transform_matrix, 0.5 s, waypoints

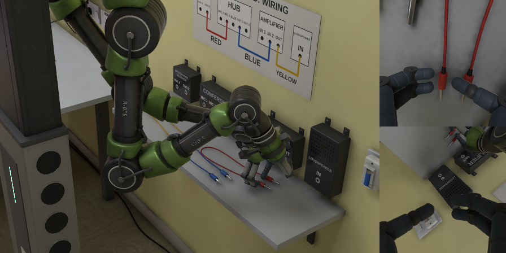R 410 -394 258, 72 22 -66, 23 82 53, 23, tips 0 -21 129, 12 19 131, -12 19 131. L 517 -187 11, 1 -6 -100, 98 20 0, 24, tips 0 21 130, 12 -20 131, -12 -20 130. Base. Camera -520 -1276 1070, 50 71 -50, 82 -57 1
right matrix: -0.653 0.231 0.721 0.410 0.534 0.816 0.222 -0.394 -0.537 0.530 -0.656 0.258; gripper: 0.023; thumb: 0.000 -0.021 0.129; index: 0.012 0.019 0.131; middle: -0.012 0.019 0.131
left matrix: -0.197 0.980 0.007 0.517 0.979 0.197 -0.059 -0.187 -0.059 -0.004 -0.998 0.011; gripper: 0.024; thumb: 0.000 0.021 0.130; index: 0.012 -0.020 0.131; middle: -0.012 -0.020 0.130
base: 0.000 0.000 0.000

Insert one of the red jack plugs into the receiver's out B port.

right matrix: -0.653 0.231 0.721 0.411 0.534 0.816 0.222 -0.394 -0.537 0.530 -0.656 0.258; index: 0.012 0.020 0.131; middle: -0.012 0.020 0.131
left matrix: -0.197 0.980 0.009 0.516 0.978 0.197 -0.061 -0.187 -0.061 -0.003 -0.998 -0.001; gripper: 0.022; thumb: 0.000 0.019 0.129; index: 0.012 -0.018 0.131; middle: -0.012 -0.017 0.130
base: 0.000 -0.001 -0.001
